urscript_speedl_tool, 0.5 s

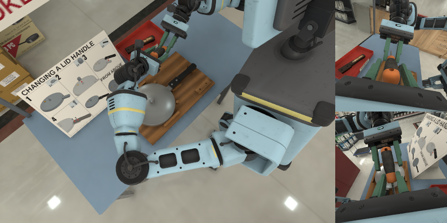R -18 726 556, -49 45 -74, -83 1 55, 26. L -38 713 524, 49 44 75, 84 0 -55, 53. Base. Camera 952, 0 94 35, 100 0 0

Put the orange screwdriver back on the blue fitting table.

speedl(in_tool([0.001, 0.000, -0.001, -0.01, -0.03, 0.05]), a=5) # right
rq_move(255) # right
speedl(in_tool([-0.007, 0.008, -0.102, 0.03, -0.01, -0.02]), a=5) # left
rq_move(117) # left
set_base([0.000, 0.000, 0.000])
